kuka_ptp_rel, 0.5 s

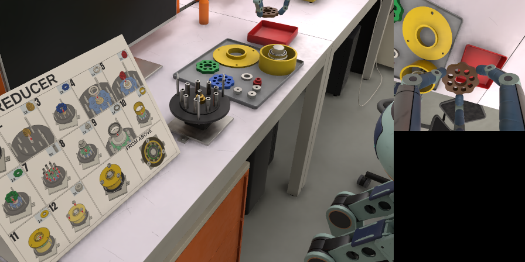R joints 31 44 72 6 56 66, 507 -314 131, -1 1 -100, -17 -99 0, 67, tips 0 -36 146, 39 21 146, -38 22 147. Torso joints 253. Base. Camera -3 918 657, 42 -67 -61, -85 -53 0

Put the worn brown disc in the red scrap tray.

PTP_REL {A1 5.41, A2 11.81, A3 -18.60, A4 0.56, A5 7.16, A6 -3.44}
GRIP(52.6)
SET_middle({middle_x -0.3, middle_y -1.2, middle_z -0.6})
